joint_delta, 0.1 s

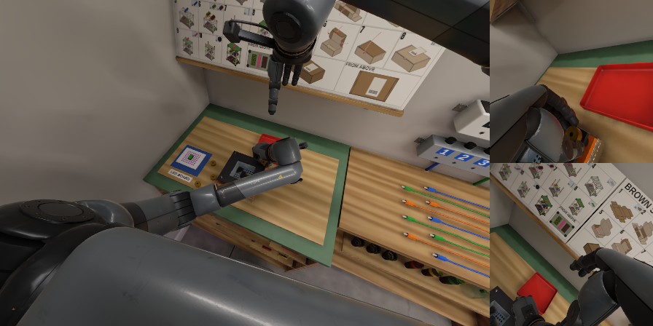R joints 96 44 -62 101 -111 94 -105, 503 49 453, 0 0 -100, 100 0 0, 96, tips 17 -13 122, 29 106 123, 6 107 125, -18 107 121. L joints 26 9 -50 86 -11 -103 100, 545 58 104, 0 -1 -100, -65 -76 1, 23, tips 16 -26 124, 25 -64 124, 6 -66 124, -13 -42 57. Torso joints 769. Base. Head 16 56. Camera 118 19 712, 54 15 -83, 28 -96 0

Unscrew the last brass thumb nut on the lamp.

R501498500499500501501500 L478607465610550629335506t500504500i500496500m500496500r500500501 B500500500
